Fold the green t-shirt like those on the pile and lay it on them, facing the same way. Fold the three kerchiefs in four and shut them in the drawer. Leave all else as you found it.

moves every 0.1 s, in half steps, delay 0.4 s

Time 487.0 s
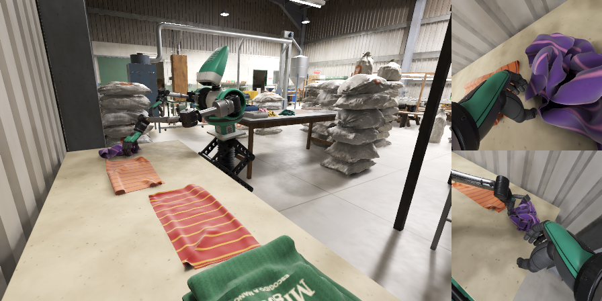C517 R377564658528591470427500432046t515517625i521577625m504577625r488577622l472579610e426531761 L352607581500600500560500580050t515485624i521421625m504420625r488420622l473418609e446550568

L500500500t500494500i500505500m500504500r500505500l500504500
hold
Li500505500m500504500r500505500l500504500
Lt500496500i500504500m500504500r500505500l500504500
Lt500496500i500504500m500504500r500505500l500504500
Li500504500m500504500r500505500l500504500
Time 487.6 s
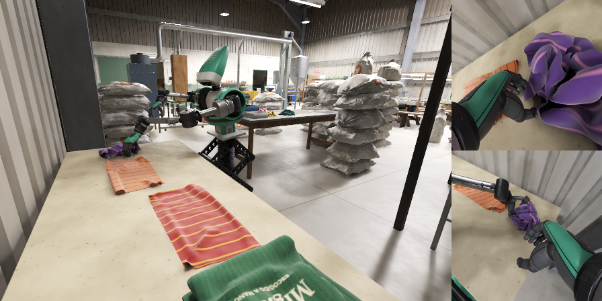C517 R377564658529591469427500432046t515517625i521577625m504577625r488577622l472579610e426531761 L352608581500600500560500580042t515482624i521424625m504423625r488424622l472421609e446550568

Lt500496500i500504500m500504500r500505500l500505500
Lt500496500i500504500m500504500r500505500l500505500
Lt500496500i500504500m500504500r500505500l500505500
Lt500496500i500504500m500504500r500505500l500505500
Lt500496500i500504500m500504500r500505500l500505500
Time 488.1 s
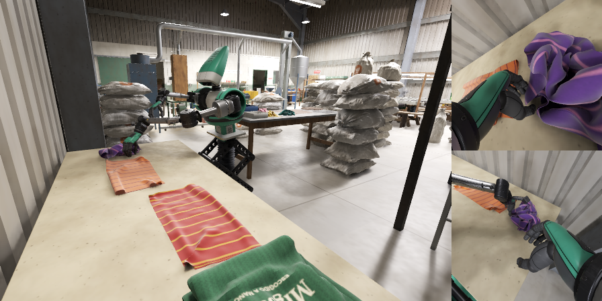C517 R377564658529591469427500432046t515517625i521577625m504577625r488577622l472579610e426531761 L352608581500600500560500580031t515476624i521431625m504429625r488431622l472427609e446550568

Lt499496500i500504500m500504500r500505500l500505500
Lt499496500i500505500m500504500r500505500l500506500
Lt500496500i500505500m500504500r500506500l500506500
Lt500495500i500505500m500504500r500506500l500506500
Lt500495500i500505500m500504500r500506500l500506500
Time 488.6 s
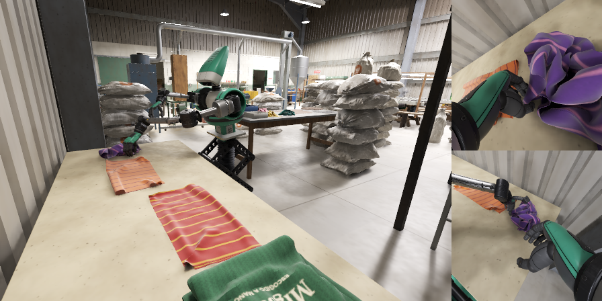C517 R377564658529591469427500432046t515517625i521577625m504577625r488577622l472579610e426531761 L352608581500600500560500580019t515470624i521437625m504435625r488439622l472435609e446550568

Lt500495500i500505500m500504500r500506500l500506500
Lt500495500i500505500m500504500r500506500l501506500
Lt500495500i500506500m500504500l501506500
Lt500495499i500506499m500504500
Lt500494499i500507498m500505500
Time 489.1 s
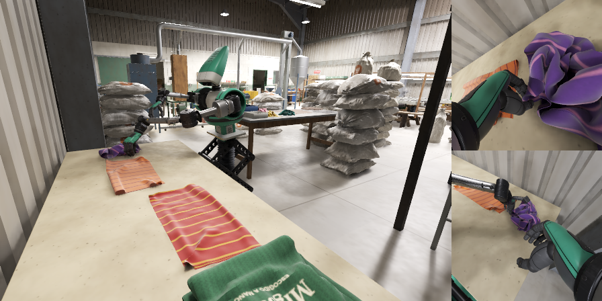C517 R377564658529591469427500432046t515517625i521577625m504577625r488577622l472579610e426531761 L352608581500600500560500580006t515464625i521444626m504442625r488448622l472445610e446550568

Lt500493499m500505500
Lt500498499i499502499m500505500
Lm500505500
Lt501490497i499507498m500502499
Lt503475490i499514494m500504496
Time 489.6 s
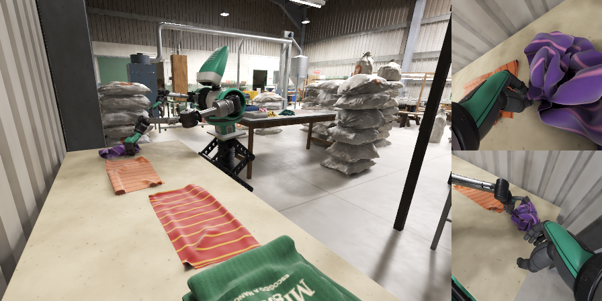C517 R377564658529591469427500432046t515517625i521577625m504577625r488577622l472579610e426531761 L352608581500600500560500580000t515461625i522448626m504448625r488452622l473451610e446550568

Lt506462481i498521490m501508494
Lt506460477i496523488m501510494
Lt507463479i496523489r500501500
hold
Lt507466480
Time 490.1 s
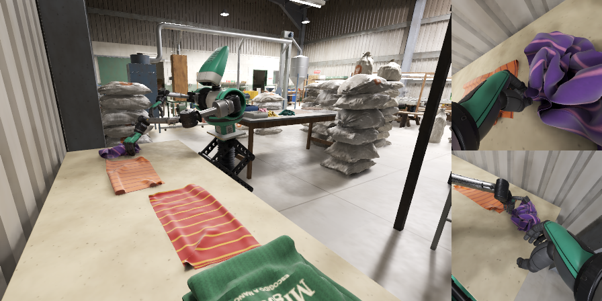C517 R377564658529591469427500432046t515517625i521577625m504577625r488577622l472579610e426531761 L352608581500600500560500580000t514457624i523448626m504449625r488452622l473451610e446550568

hold
hold
hold
hold
hold
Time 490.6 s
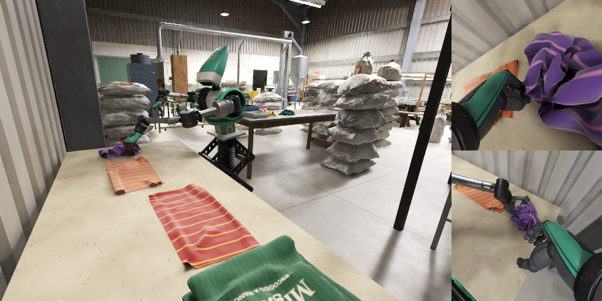C517 R377564658529591469427500432046t515517625i521577625m504577625r488577622l472579610e426531761 L352608581500600500560500580000t512454623i522449626m504448625r488453622l473451610e446550568

L500494500
L499488502
L501480503
L500474504
L500468504
L502468505
L503470503
L501472503
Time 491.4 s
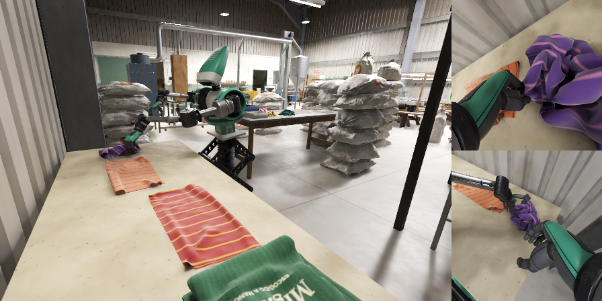C517 R377564658529591469427500432046t515517625i521577625m504577625r488577622l472579610e426531761 L352604581500600500560500580000t512454623i522449626m504448625r488453622l473451610e446548567

L501478503
L501484503
L500490500
L500496500
hold
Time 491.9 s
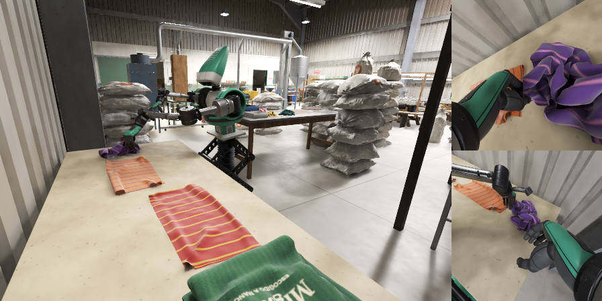C517 R377564658529591469427500432046t515517625i521577625m504577625r488577622l472579610e426531761 L352596583500600500560500580000t512454623i522449626m504448625r488453622l473451610e446545567

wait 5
L499488504499502502500
R502500501498500499500 L497474507497502501500
R504498501498502499500 L496462509497502503500
R503500503497502497500 L496454511497504503500
R503500503497502497500 L495444513495504502500e495470502
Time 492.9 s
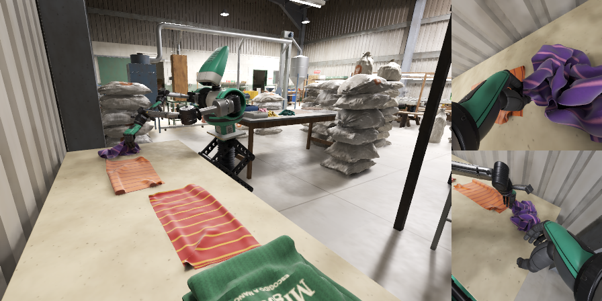C517 R377564658529591469427500432046t515517625i521577625m504577625r488577622l472579610e426531761 L352595583500600500560500580000t512454623i522449626m504448625r488453622l473451610e446545566

R503500503497502497500 L496440516494504504500e494466504
R506498502497502497500 L496438516494504504500e497470503
R506498502497502497500 L498438516496504505500e497472503
R506500502497504497500 L499440515496504505500
R503498503496504499500 L499438513494504504500
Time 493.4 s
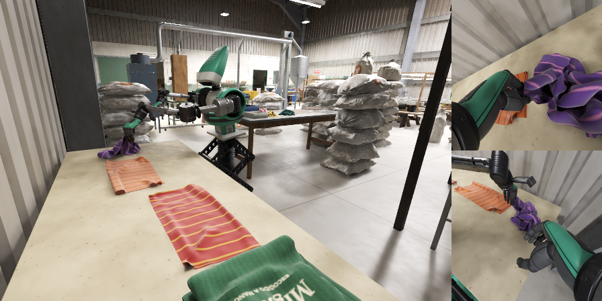C517 R377565659530589467426500433046t515517625i521577625m504577625r488577622l472579610e428532762 L351583586497600496563505578000t512454623i522449626m504448625r488453622l473451610e445538567

R503500503496502499500 L500440511494504504500
R503500503497502497500 L500440511494504504500
R503500503497502497500 L503438510497504503500
R504500501497502497500 L505438508497506503500
R504500501497502497500 L507438509497506503500
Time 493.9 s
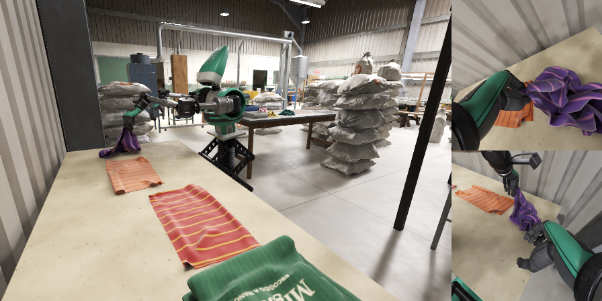C517 R378564659531587463424500435046t515517625i521577625m504577625r488577622l472579610e430532763 L351567589492599492565511575000t512454623i522449626m504448625r488453622l473451610e444531568

R504500501497502497500 L507438509496504505500e504466500
R503500503494502498500 L507438509496504505500
R505500504494504498500 L510436508497506503500
R505500504497504497500 L513438511497506503500
R504500501497502497500 L513438511497504503500
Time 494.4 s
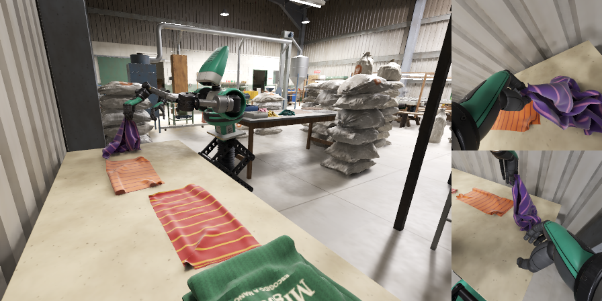C517 R379564660533585460423500437046t515517625i521577625m504577625r488577622l472579610e432532763 L351550592489599489568516571000t512454623i522449626m504448625r488453622l473451610e444524568

R504500501497502497500 L515438512497504503500
R503500503495502496500 L515438512497506503500
R503500503495502496500 L517440511496506505500
R504500501497502497500 L519440512496504505500e508468501
R502500501497502497500 L519442512497504503500e509466504
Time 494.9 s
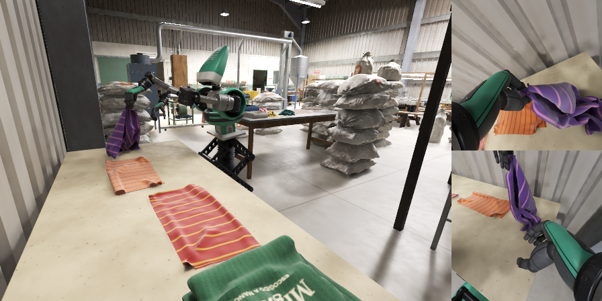C517 R380564660534583455421500439046t515517625i521577625m504577625r488577622l472579610e434532764 L354533594485598486570521568000t512454623i522449626m504448625r488453622l473451610e445516569

R502498501497504497500 L519444512497506503500e507470505
R499498502494504498500 L519444512497506503500e510474502
R502500501494502498500 L522446509497506503500e516466497
R500500500497502497500 L524444509499508504500e521456495
R501500498497502497500 L527446508499508502500e522464493
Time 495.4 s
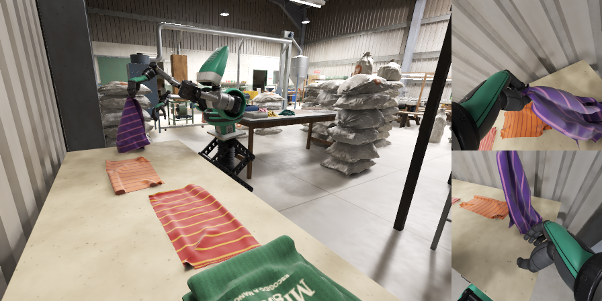C517 R381564661536580452420500440046t515517625i521577625m504577625r488577622l472579610e436532765 L359517598480597483573526563000t512454623i522449626m504448625r488453622l473451610e447508570

R503500499496502499500 L531448508499508502500e524460494
R503500499496502499500 L534448506499508502500e527460491
R503500499497502497500 L536448505499508502500e531458491
R501500498497502497500 L538450506499508502500e534462489
R501500496495502496500 L541452505499508502500e532468489
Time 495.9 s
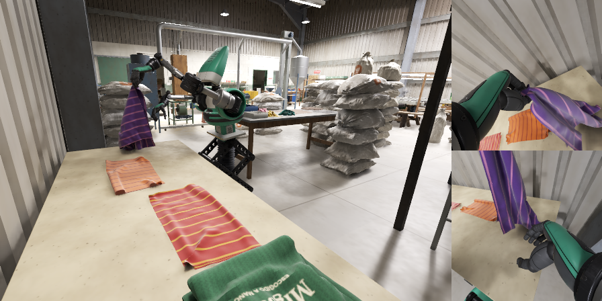C517 R381564660537577448418500442046t515517625i521577625m504577625r488577622l472579610e437533765 L365502600477596483576529558000t512454623i522449626m504448625r488453622l473451610e453498568

R501500496494502498500 L544452504497508501500e536466490
R503500497496502499500 L545450504497508501500e538468489
R503498497497502497500 L547452505499508502500e538470489
R503498497497502497500 L546456503499508502500e538470489
R503500497496502499500 L540464502499508502500e531478491
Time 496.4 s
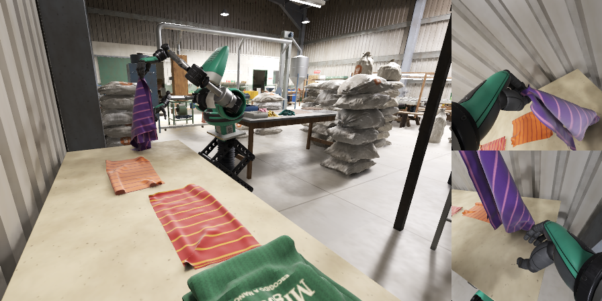C517 R381564660538574444417500444046t515517625i521577625m504577625r488577622l472579610e438533765 L376489602473595483580531552000t512454623i522449626m504448625r488453622l473451610e462488565

L533470502499506502500
R501500498498500499500 L525478501
R501500498 L513488501500502500500
hold
hold
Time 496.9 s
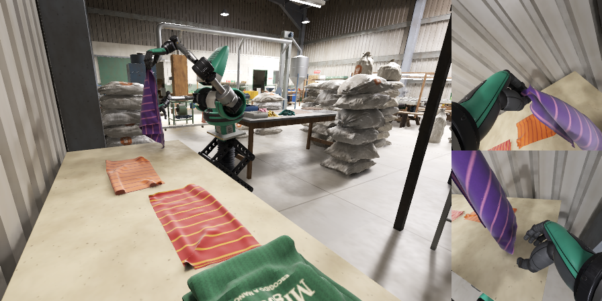C517 R382564659538571441416500445046t515517625i521577625m504577625r488577622l472579610e439533766 L387478602470594484583534545000t512454623i522449626m504448625r488453622l473451610e470481563

hold
hold
hold
R501498498
hold
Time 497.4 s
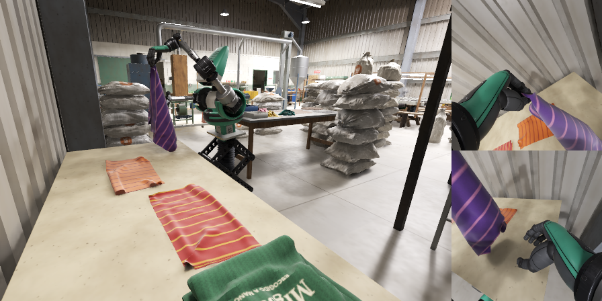C517 R382564659539571441416500445046t515517625i521577625m504577625r488577622l472579610e439533766 L390476602470594484583534544000t512454623i522449626m504448625r488453622l473451610e471481562

hold
R500500500
hold
hold
hold
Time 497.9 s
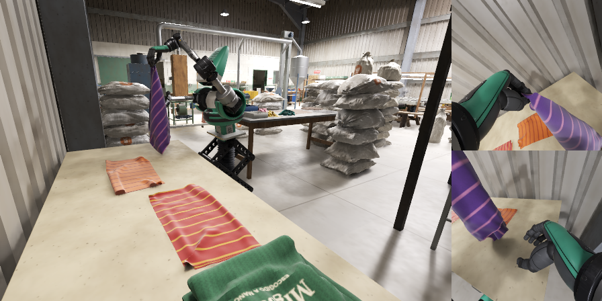C517 R382564658539571441416500445046t515517625i521577625m504577625r488577622l472579610e439533766 L389476602470594484583534544000t512454623i522449626m504448625r488453622l473451610e471481562

hold
hold
hold
hold
hold
